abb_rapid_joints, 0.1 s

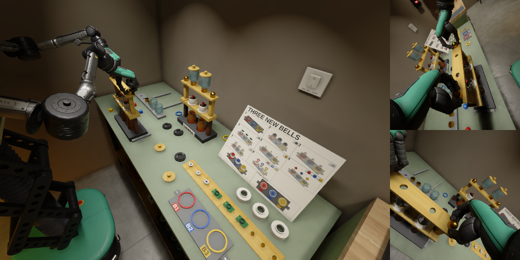R joints 66 25 -68 101 36 -84 59, 520 -6 1050, 0 1 -100, 99 12 1, 18, tips 16 30 124, 24 62 125, 6 64 125, -10 43 56, -22 42 51. L joints 53 50 -42 88 91 -78 -46, 517 225 1051, 1 0 -100, -34 94 0, 18, tips 17 -30 124, 24 -63 125, 6 -63 125, -10 -43 56, -22 -42 51. Torso joints 361. Base. Camera 305 -808 1443, 48 61 -62, 80 -59 4
T_ROB_R: MoveAbsJ [65.8,25.3,-67.5,100.5,36.5,-84.4,58.7], vmax, fine, tool0;
T_ROB_R: g_MoveTo 18.2;
T_ROB_R: Set_thumb [15.7,29.8,124.0];
T_ROB_R: Set_index [24.0,62.2,124.9];
T_ROB_R: Set_middle [6.3,63.7,125.0];
T_ROB_R: Set_ring [-9.8,43.1,55.8];
T_ROB_R: Set_little [-21.9,41.7,51.3];
T_ROB_L: MoveAbsJ [53.0,50.3,-41.7,87.6,91.0,-77.8,-45.9], vmax, fine, tool0;
T_ROB_L: g_MoveTo 17.8;
T_ROB_L: Set_thumb [17.2,-29.8,124.2];
T_ROB_L: Set_index [24.0,-62.6,125.1];
T_ROB_L: Set_middle [5.9,-62.7,125.0];
T_ROB_L: Set_ring [-10.4,-43.2,55.7];
T_ROB_L: Set_little [-22.0,-41.6,51.0];
Set_torso [361.4];
Set_base [0.0,0.0,0.0];

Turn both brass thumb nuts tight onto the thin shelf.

T_ROB_R: MoveAbsJ [65.8,25.4,-67.5,100.7,36.5,-84.4,58.7], vmax, fine, tool0;
T_ROB_R: g_MoveTo 3.4;
T_ROB_R: Set_thumb [15.7,38.8,122.0];
T_ROB_R: Set_index [23.1,58.2,123.9];
T_ROB_R: Set_middle [6.3,58.7,123.0];
T_ROB_R: Set_ring [-9.9,42.7,55.9];
T_ROB_R: Set_little [-21.4,41.3,51.7];
T_ROB_L: MoveAbsJ [53.1,50.3,-41.7,87.8,91.0,-77.9,-45.7], vmax, fine, tool0;
T_ROB_L: g_MoveTo 2.9;
T_ROB_L: Set_thumb [14.2,-38.8,122.2];
T_ROB_L: Set_index [23.0,-58.6,124.1];
T_ROB_L: Set_middle [5.9,-58.7,123.9];
T_ROB_L: Set_ring [-10.7,-42.9,55.8];
T_ROB_L: Set_little [-21.6,-41.5,51.1];
Set_base [-0.1,-0.1,0.0];
